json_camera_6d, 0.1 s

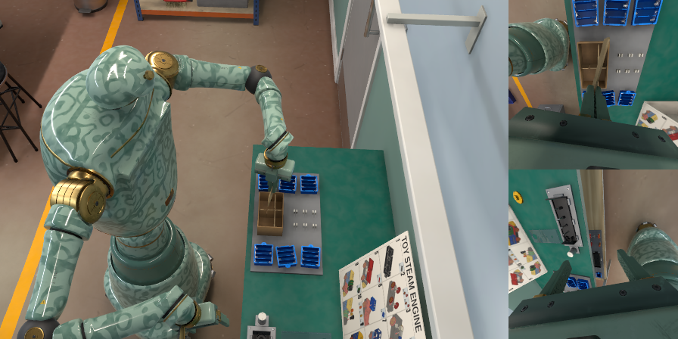R -119 410 1289, 31 47 82, -94 25 22, 85. L 57 57 1531, -4 67 74, 96 24 -17, 1. Base. Camera 2234, 1 -61 -79
{"right": {"position": [-0.119, 0.410, 1.289], "rotation": [0.103, 0.844, -0.526, -0.944, 0.250, 0.217], "gripper": 0.085}, "left": {"position": [0.057, 0.057, 1.531], "rotation": [0.290, -0.700, 0.653, 0.956, 0.237, -0.171], "gripper": 0.001}, "base": [0.000, 0.000, 0.000]}

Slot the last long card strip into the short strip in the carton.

{"right": {"position": [-0.119, 0.410, 1.289], "rotation": [0.103, 0.844, -0.526, -0.944, 0.250, 0.217], "gripper": 0.085}, "left": {"position": [0.043, 0.081, 1.542], "rotation": [0.085, -0.720, 0.689, 0.996, 0.078, -0.041], "gripper": 0.000}, "base": [0.000, 0.000, 0.000]}
